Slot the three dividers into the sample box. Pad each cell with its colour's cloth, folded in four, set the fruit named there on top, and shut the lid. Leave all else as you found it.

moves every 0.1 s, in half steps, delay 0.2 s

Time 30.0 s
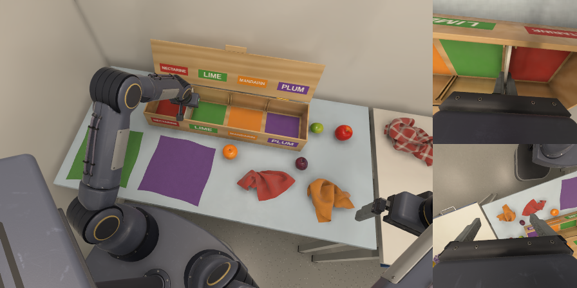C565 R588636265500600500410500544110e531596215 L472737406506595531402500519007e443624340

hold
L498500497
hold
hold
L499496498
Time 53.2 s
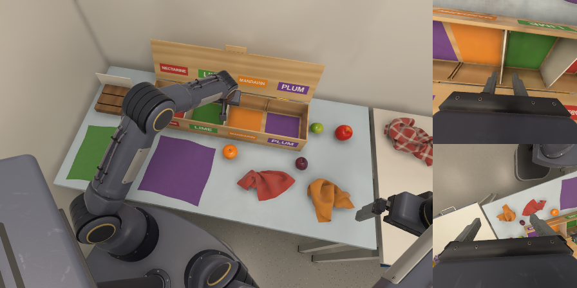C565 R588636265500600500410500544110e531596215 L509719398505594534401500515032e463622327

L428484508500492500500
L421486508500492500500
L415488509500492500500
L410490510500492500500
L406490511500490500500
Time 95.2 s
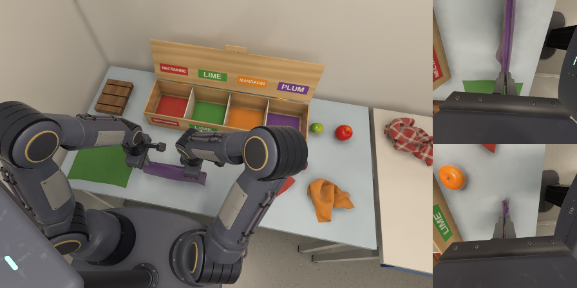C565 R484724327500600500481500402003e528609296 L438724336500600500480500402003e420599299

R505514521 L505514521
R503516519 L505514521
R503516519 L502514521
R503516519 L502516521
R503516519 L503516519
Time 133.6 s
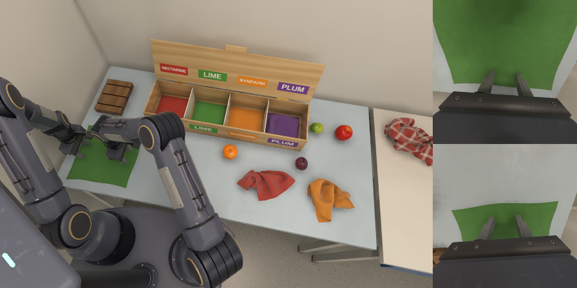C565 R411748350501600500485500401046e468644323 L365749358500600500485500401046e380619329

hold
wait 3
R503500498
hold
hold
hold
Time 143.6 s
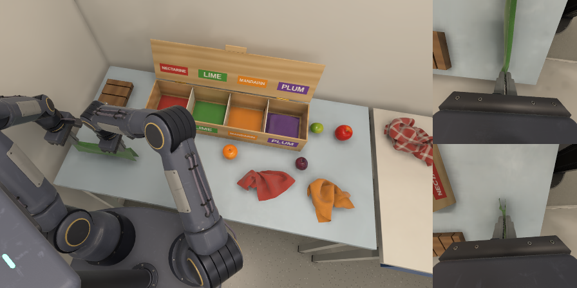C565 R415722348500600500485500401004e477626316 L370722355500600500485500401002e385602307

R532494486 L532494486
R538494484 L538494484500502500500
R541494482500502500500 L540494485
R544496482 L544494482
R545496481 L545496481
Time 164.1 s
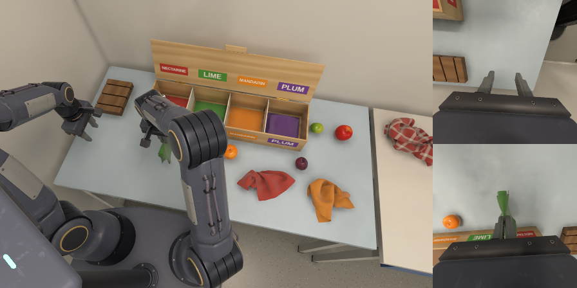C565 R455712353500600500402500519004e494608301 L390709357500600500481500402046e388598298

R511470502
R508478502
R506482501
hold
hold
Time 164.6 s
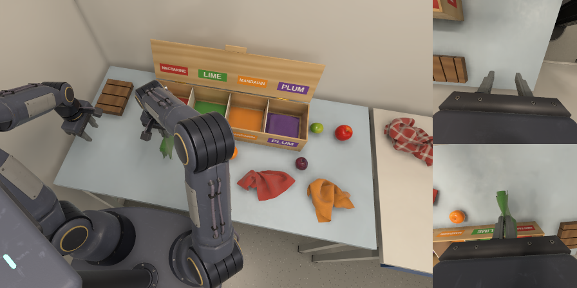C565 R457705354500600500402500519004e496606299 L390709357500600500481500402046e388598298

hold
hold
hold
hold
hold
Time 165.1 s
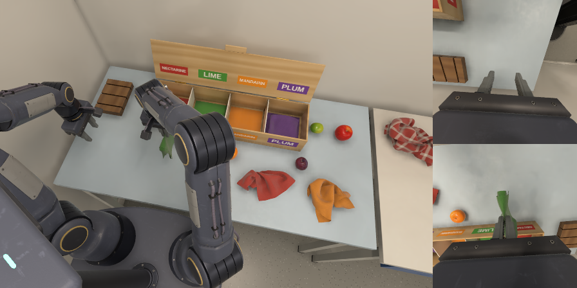C565 R457704354500600500402500519004e496606299 L390709357500600500481500402046e388598298

hold
R507494503
R512488507
R517484510
R519484514
R522480519
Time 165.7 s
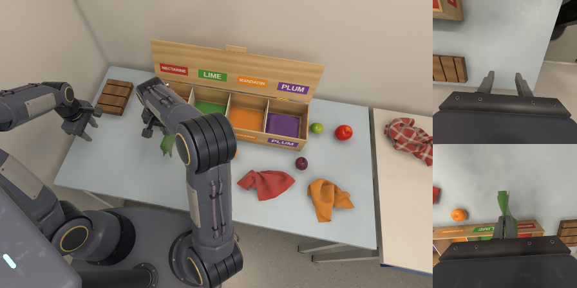C565 R459703356500600500402500519004e498606299 L390709357500600500481500402046e388598298

R525478522
R528476524
R532478526
R533482531
R533486531
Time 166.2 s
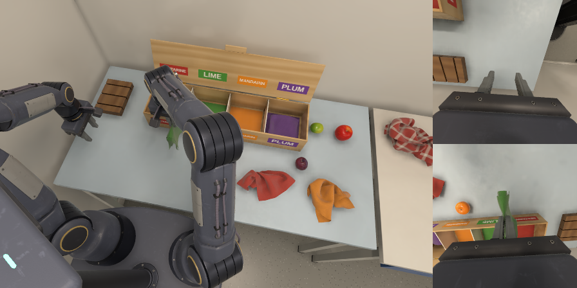C565 R466697362500600500402500519004e501606300 L390709357500600500481500402046e388598298

R534492532
R532496534
R534498535
R535498537
R536498539
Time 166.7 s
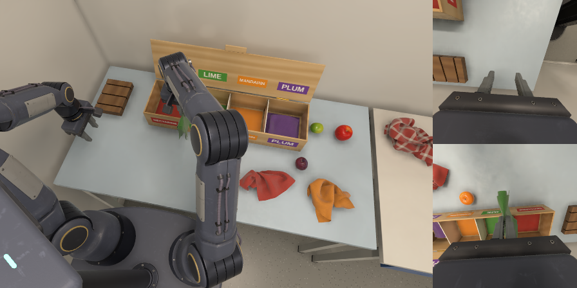C565 R475695372500600500402500519004e503609304 L390709357500600500481500402046e388598298

R536498539
R534498540
R534498540
R534498540
R535498537
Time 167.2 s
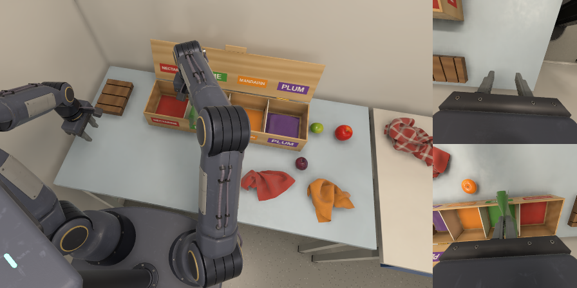C565 R484695383500600500402500519004e505615310 L390709357500600500481500402046e388598298

R531498535
R531498535
R530500533
R529502531
R527512533
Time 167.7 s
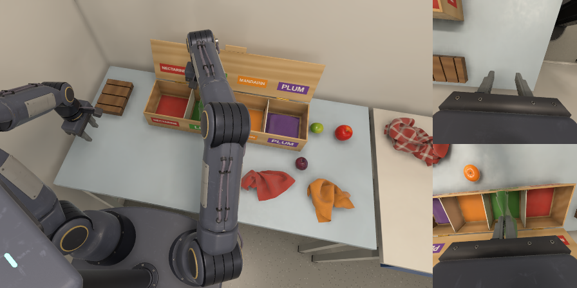C565 R491695392500600500402500519004e506621316 L390709357500600500481500402046e388598298

R526526531
R523536520
R519540507
R514544500
R514548495
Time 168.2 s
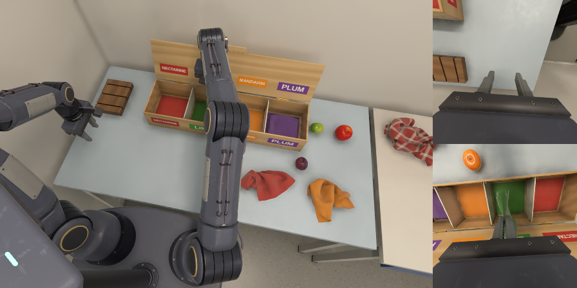C565 R498702400500600500402500519004e508630323 L390709358500600500481500402046e388598298

R515548494
R517544493
R518540495
R518534495
R518530495
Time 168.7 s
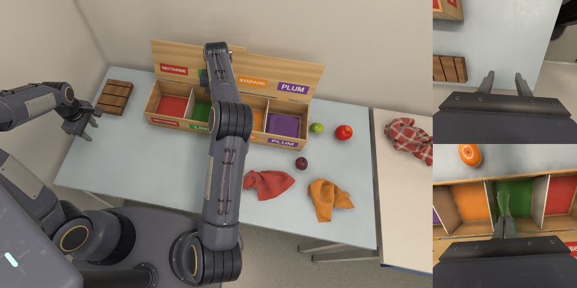C565 R502715399500600500402500519004e510633324 L390709357500600500481500402046e388598298

R515524494
R514518495
R511514495
R507506496
hold
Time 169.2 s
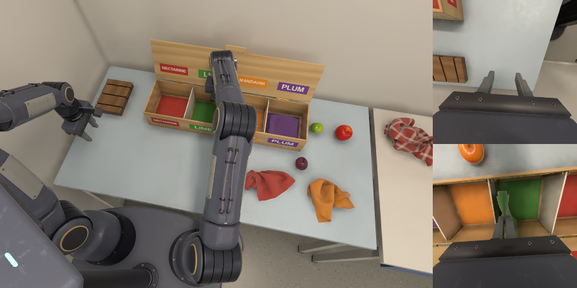C565 R506721399500600500402500519004e513634325 L390709357500600500481500402046e388598298

hold
hold
hold
hold
hold
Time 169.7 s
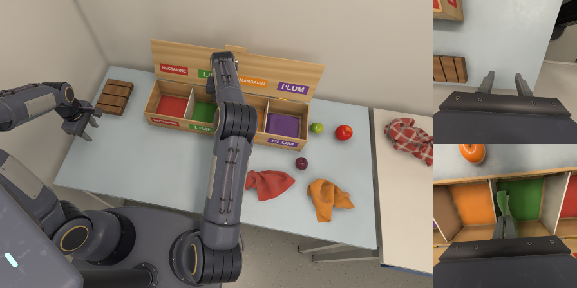C565 R506722398500600500402500519004e513634325 L390709357500600500481500402046e388598298

hold
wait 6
R509500496
R515502494
R511508495
R502514496500502500500
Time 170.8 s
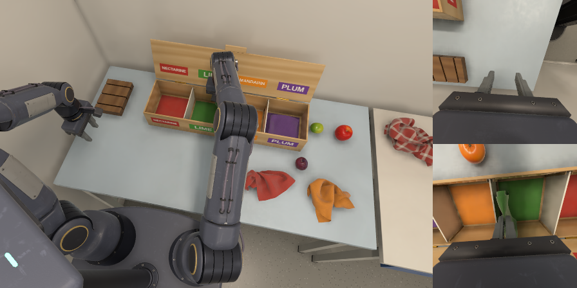C565 R508722398500600500402500519004e514634325 L390709357500600500481500402046e388598298

R493520497
R486520500
R481516503
R478514503
R478516503
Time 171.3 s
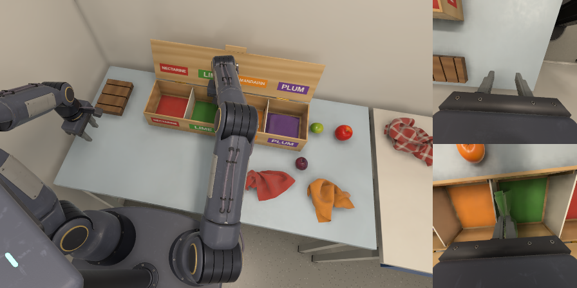C565 R506726398500600500402500520004e512637327 L390709357500600500481500402046e388598298

R479516502
R479518502
R479518502
R479516502
R479516502
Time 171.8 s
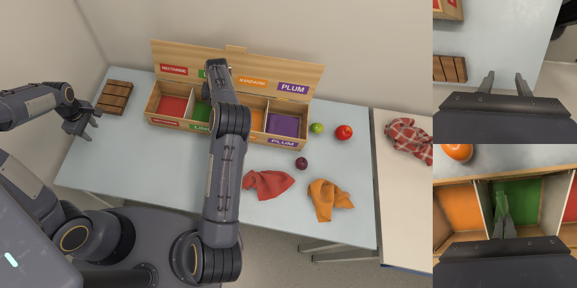C565 R500731399500600500402500520004e509640329 L390709357500600500481500402046e388598298

R479518502
R479518502
R479516502
R479516502
R479516502
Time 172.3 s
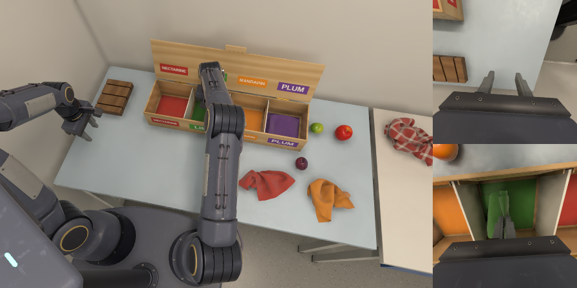C565 R495736401500600500402500520004e506644331 L390709357500600500481500402046e388598298

R479518502
R479516502
R479516502
R481514503
R479518502
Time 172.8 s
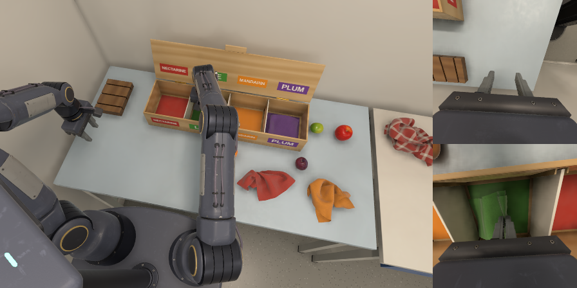C565 R489741402500600500402500520004e502648332 L390709357500600500481500402046e388598298

R479516502
R479516502
R484512501
R490508500
hold
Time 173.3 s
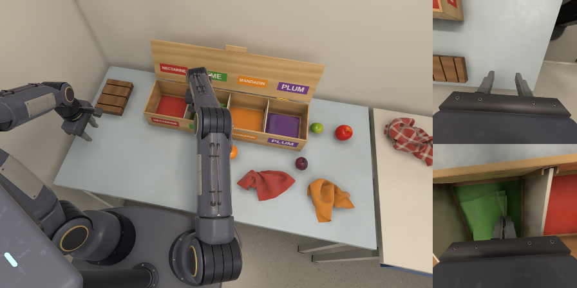C565 R483746403500600500402500520004e498653334 L390709357500600500481500402046e388598298

R499500498
hold
hold
hold
R501498497500500500524
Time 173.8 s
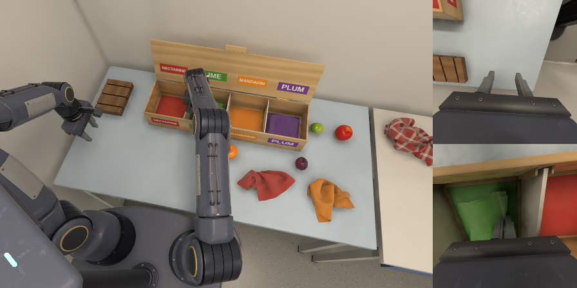C565 R482747403500600500402500520004e498653334 L390709357500600500481500402046e388598298

hold
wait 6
R502498499
hold
hold
R501486497
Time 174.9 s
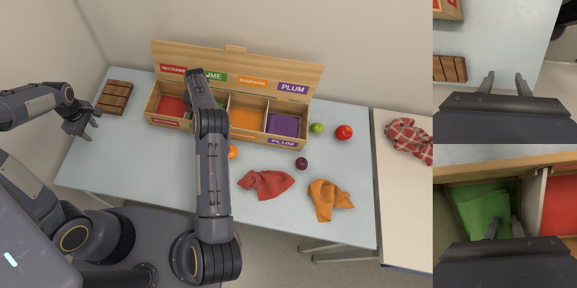C565 R482747403500600500402500520028e498653334 L390709357500600500481500402046e388598298

R501474497
R501460497501498502500
R499452496
R501446497
R502444496
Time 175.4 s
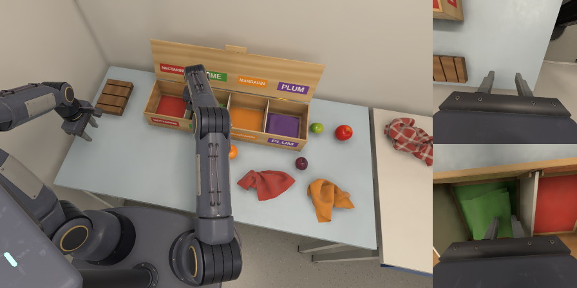C565 R482739403500600500402500519028e499649333 L390709357500600500481500402046e388598298

R503446498
R503446498
R505450497
R507452493
R512456482
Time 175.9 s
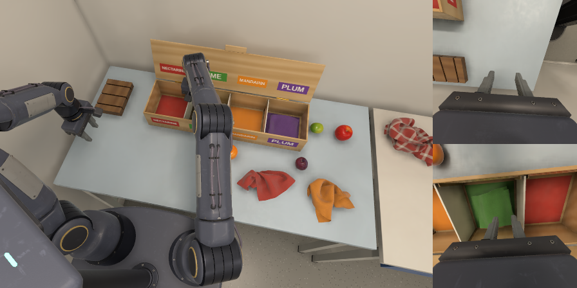C565 R483725403500600500402500519028e499641330 L390709357500600500481500402046e388598298

R517460472
R519470470
R515478475
R510488486
hold
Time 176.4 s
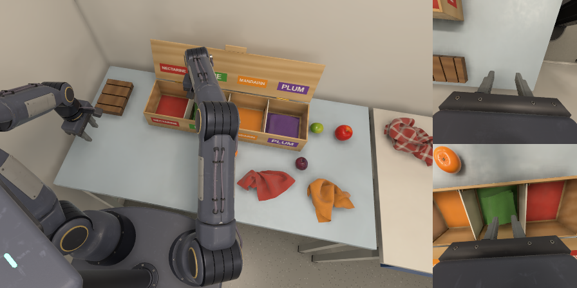C565 R486716397500600500402499519028e503632325 L390709357500600500481500402046e388598298

hold
R501500497
R503502498502500499500
R516518506512500497500
R529536514524500496500
R536548517530500494500
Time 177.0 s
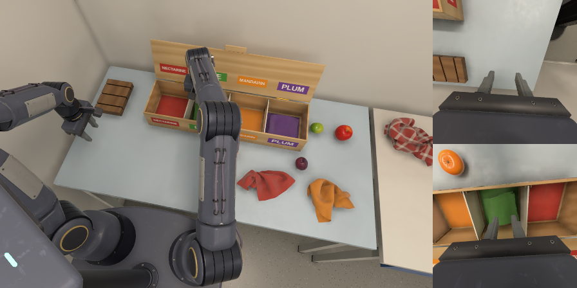C565 R487717397500600502402500519028e503631324 L390709357500600500481500402046e388598298

R538550520532500493500
R537548519532500493500
R535544515530500494500
R518524509518500498500
hold
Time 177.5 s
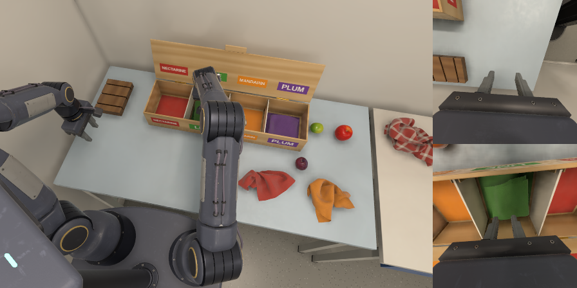C565 R497730403506596528402500519028e505629322 L390709357500600500481500402046e388598298

hold
hold
R501482494500500500522
R502462492497500499500
R501446487494500502500
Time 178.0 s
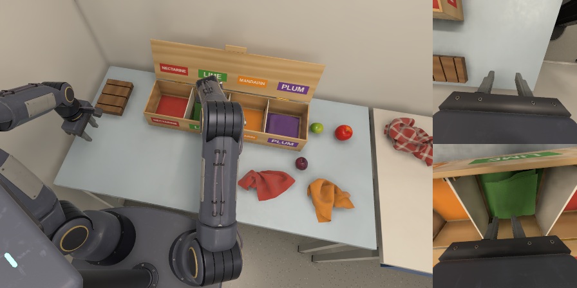C565 R498731403506594533402500519028e505628322 L390709358500600500481500402046e388598298

R500438483491500501500
R502446477489500502500
R503458469489500502500
R514472457489502502500
R523482445491500501500e528476474
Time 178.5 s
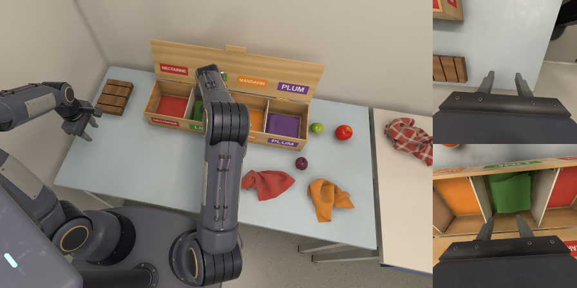C565 R499718399505597526402500519050e508621316 L390709357500600500481500402046e388598298

R537488434491500501500
R546492425489500502500
R553492418489500502500
R557494413489500502500
R559494412491500501500
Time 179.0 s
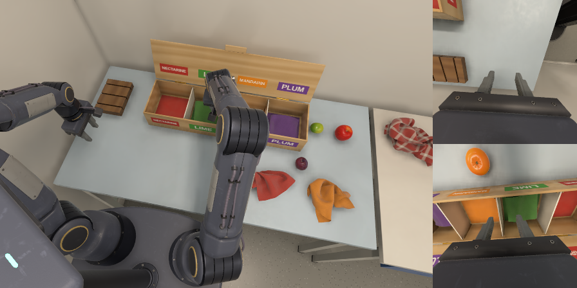C565 R508714381503598517402500519050e517613306 L390709357500600500481500402046e388598298

R557496416491500501500
R555498417491500501500
R548500421491500501500
R547502423491500501500
R544504426
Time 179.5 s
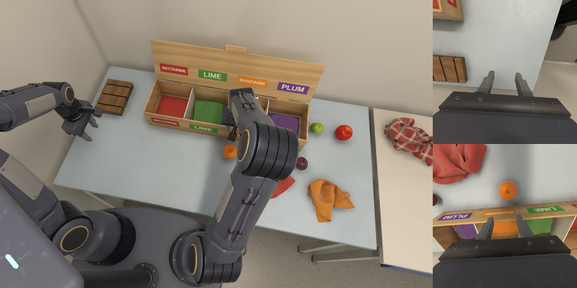C565 R523714359502600510402500519050e526606292 L390709357500600500481500402046e388598298

R543508428496500501500
R543512428496500501500
R544516426494500502500
R543516428
R543520428496502501500
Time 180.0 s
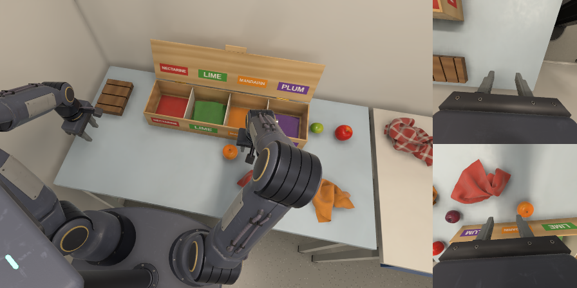C565 R535717340501600505402500519050e531603281 L390709357500600500481500402046e388598298

R541522429496502501500
R537520436496500501500
R530516448
R524514457497500499500 L499498498
R516512470497500499500
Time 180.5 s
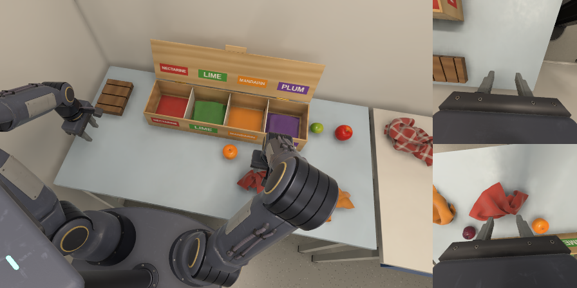C565 R545722323500600502402500519050e535602274 L390709357500600500481500402046e388598298

R509506484
hold
R499498496
hold
R499498498500500500490
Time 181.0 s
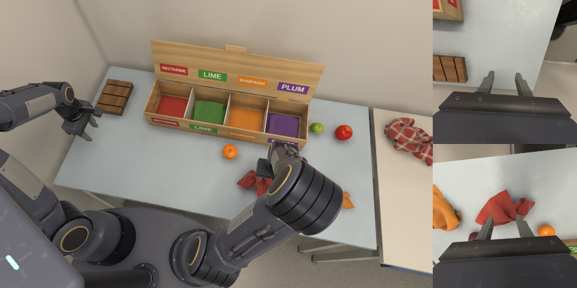C565 R548724319500600501402500519050e536602273 L390708357500600500481500402046e388598298

R499500496500494500500
R497500492500486500500
R497500488500480500500
R495500486500476500500
R496502483500470500500
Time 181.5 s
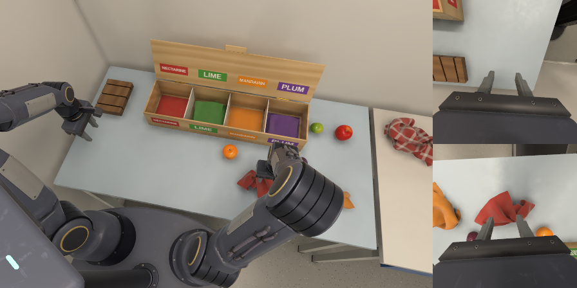C565 R547724317500600501401500511040e536602272 L390708357500600500481500402046e388598298

R496506483500468500500
R496508483500466500500
R495510486500464500500
R495510486500464500500
R495512486500466500500
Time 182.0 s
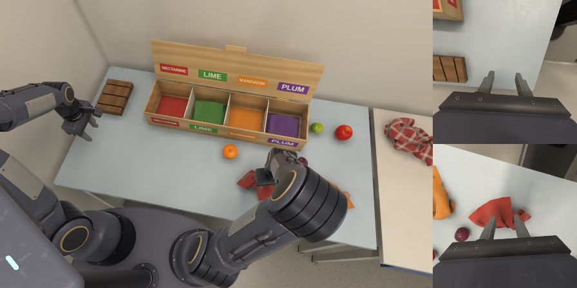C565 R546726314500600501402500480040e537602270 L390708357500600500481500402046e388598298

R497516488500468500500
R498518489500466500500
R497520492500466500500
R497522492500466500500
R497524492499466498500
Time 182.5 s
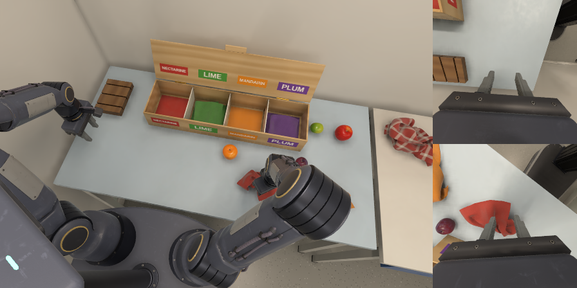C565 R546731311500600500413500450040e540604272 L390708357500600500481500402046e388598298

R498526494499466498500
R499528496500468500500
R499530496500468500500
R499538496500472500500
R499546498500478500500
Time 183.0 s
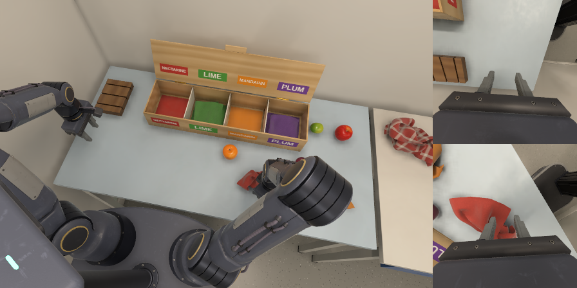C565 R545738310500600499433500426040e543608278 L390708357500600500481500402046e388598298

R499546498500486500500
R499542498500492500500
R501526497502496499500
R501508497
hold
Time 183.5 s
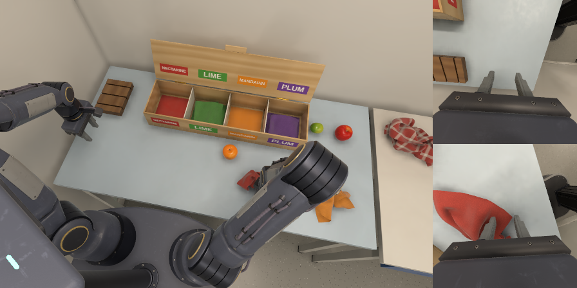C565 R545749310500600499442499418040e546615289 L390708358500600500481500402046e388598298

R499498498500500500500
hold
hold
R499504498
R499508498
R499508498
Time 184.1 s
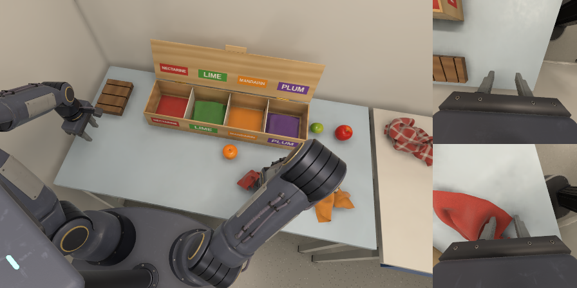C565 R545750310500600500443500418040e546615289 L390708357500600500481500402046e388598298

R499504498
R499504498
R499504498
hold
hold
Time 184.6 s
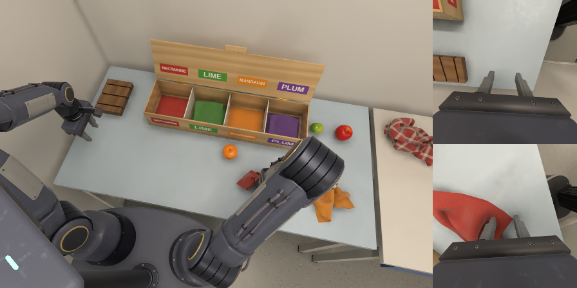C565 R545751310500600500443500418040e546616291 L390708357500600500481500402046e388598298

R501504497498500501490
R501504497498500501490
R499504498500500500490
hold
R497502495498500501490
R499504496498500501490
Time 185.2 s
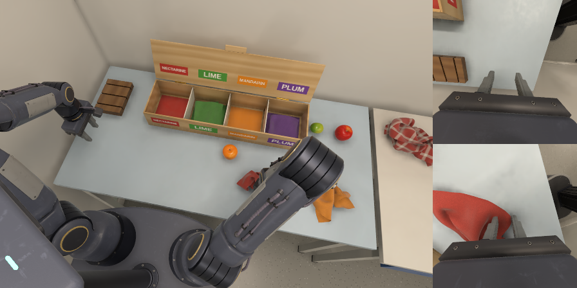C565 R545751310501600500443501418030e546616291 L390709357500600500481500402046e388598298

R499504496498500501490
R499504496498500501490
R498504497498500501495
R498504497500500500495
hold
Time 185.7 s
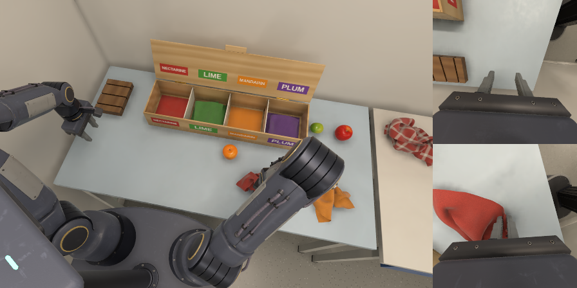C565 R545751310500600500443500418003e546616291 L390708357500600500481500402046e388598298

hold
R499502496
hold
R499504496
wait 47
R499494498
R499488498
R500482500
R501476502
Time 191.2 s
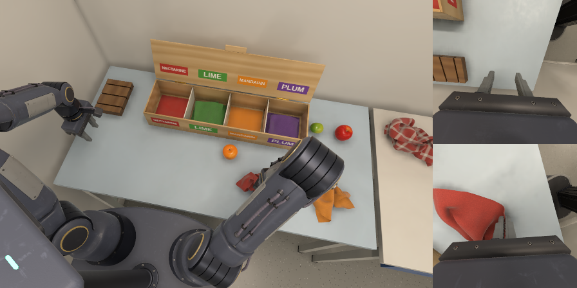C565 R545750310500600500443500418003e546615290 L390709357500600500481500402046e388598298

R502472503498500501500
R502468506
R501466504
R501462504
R501458504
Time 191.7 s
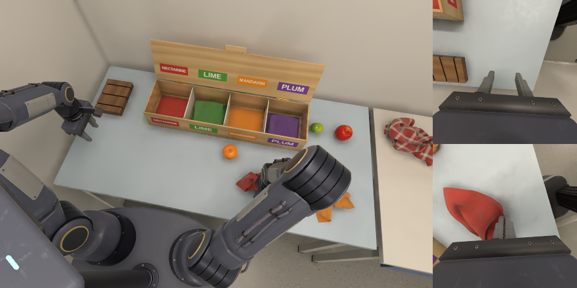C565 R546743311500600499443499418003e546611282 L390708357500600500481500402046e388598298

R502454506
R502452506
R502448506
R502446506
R502446506
